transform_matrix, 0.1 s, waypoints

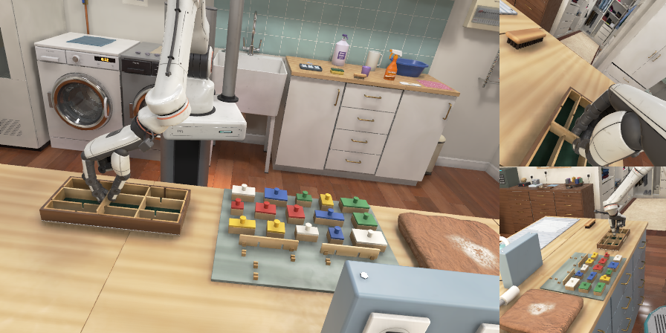R 530 -256 55, -1 -5 -100, -27 -96 5, 0, tips 21 56 176, 34 75 178, 10 76 178, -14 61 79, -31 59 72. Base. Camera 1316 -140 579, -84 26 -48, 23 96 12
matrix: 0.962 -0.273 -0.009 0.530 -0.273 -0.960 -0.052 -0.256 0.006 0.053 -0.999 0.055; gripper: 0.000; thumb: 0.021 0.056 0.176; index: 0.034 0.075 0.178; middle: 0.010 0.076 0.178; ring: -0.014 0.061 0.079; little: -0.031 0.059 0.072
base: 0.000 0.000 0.000

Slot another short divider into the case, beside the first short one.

matrix: 0.962 -0.272 -0.008 0.530 -0.272 -0.961 -0.053 -0.256 0.006 0.053 -0.999 0.052; thumb: 0.024 0.076 0.168; index: 0.031 0.063 0.173; middle: 0.008 0.067 0.173; ring: -0.015 0.061 0.079
